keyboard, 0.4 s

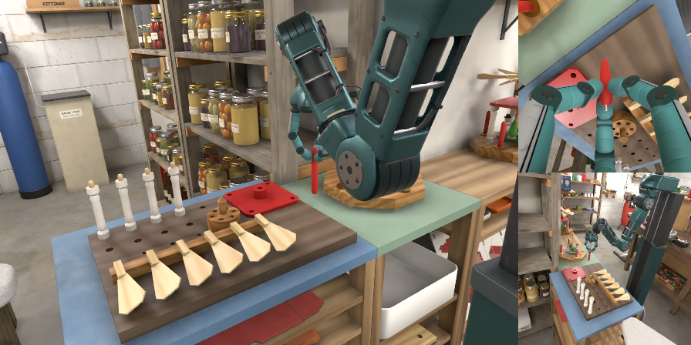R 101 249 727, -2 100 1, -56 0 -83, 8, tips 0 -11 151, 11 6 152, -11 6 152. Base. Camera 1213, -2 36 93, 100 6 0

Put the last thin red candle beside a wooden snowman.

> d89 f2 w30 e9 x3
